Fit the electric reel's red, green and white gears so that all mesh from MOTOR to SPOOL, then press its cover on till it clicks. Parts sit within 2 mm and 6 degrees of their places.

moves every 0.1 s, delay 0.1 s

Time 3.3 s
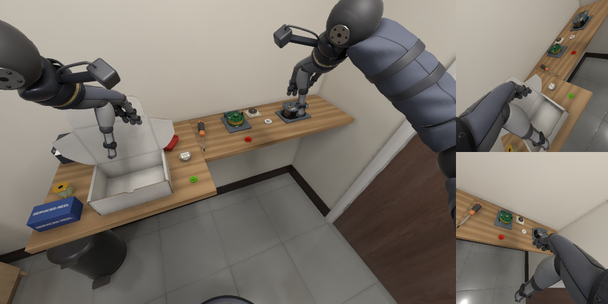C544 R544562362500600500505500600096t515488623i521606624m504606625r487607622l472604602e601555299 L439565329500600500495500400096t515512623i521394624m504394625r487393622l472396602e370551277

hold
L502498500
L506494499
L512488499
L518482499
L526475499
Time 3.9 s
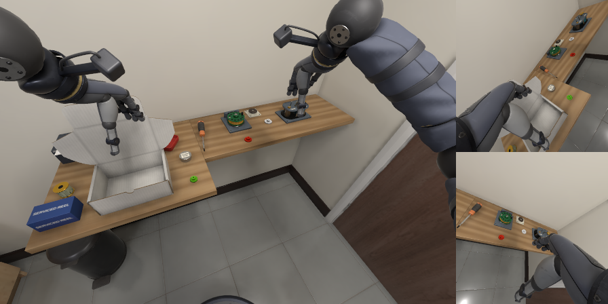C544 R544562362500600500505500600096t515488623i521606624m504606625r487607622l472604602e601555299 L443561329500600500495500400096t515512623i521394624m504394625r487393622l472396602e372550280

L532469498e525468526
L534466498e524456517
L533466497e523453509
L528471497e520458503
L523476498e518466501
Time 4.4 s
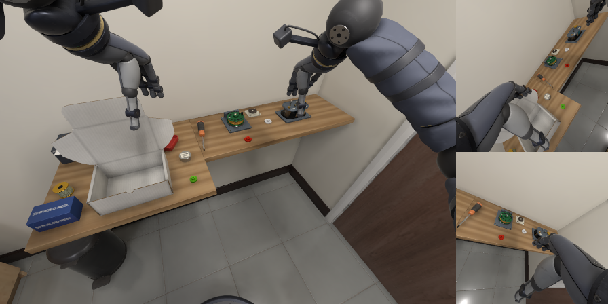C544 R544562362500600500505500600096t515488623i521606624m504606625r487607622l472604602e601555299 L460544328500600500495500400096t515512623i521394624m504394625r487393622l472396602e384532292

L517483499e514477501
L511489500e509485499
L506494500e504491498
hold
hold
